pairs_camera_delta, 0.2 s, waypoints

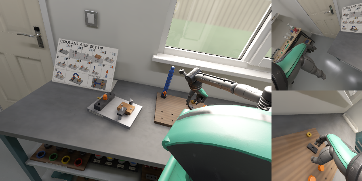R 349 73 751, -15 83 54, 93 -7 36, 49, tips 15 15 125, 24 79 125, 7 79 125, -10 40 66, -21 39 59. L -353 -165 161, -14 83 53, 79 42 -45, 96, tips 15 12 123, 21 -106 124, 4 -106 125, -13 -107 122, -28 -104 102. Base. Head -53 26. Camera 487, 14 -83 -53

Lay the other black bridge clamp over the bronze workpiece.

R: position x=+21 y=+1 z=+8 rotation rx=-1.2 ry=+6.2 rz=+3.7 grip=+1 thumb thumb_x=+0 thumb_y=+0 thumb_z=+0 index index_x=+0 index_y=+0 index_z=+0 middle middle_x=+0 middle_y=+0 middle_z=+1 ring ring_x=+0 ring_y=+0 ring_z=+0 little little_x=+0 little_y=+0 little_z=-1 | L: position x=-1 y=+1 z=+0 rotation rx=-0.1 ry=+0.0 rz=+0.1 | base forward=+0 left=+0 turn_left=+0.0
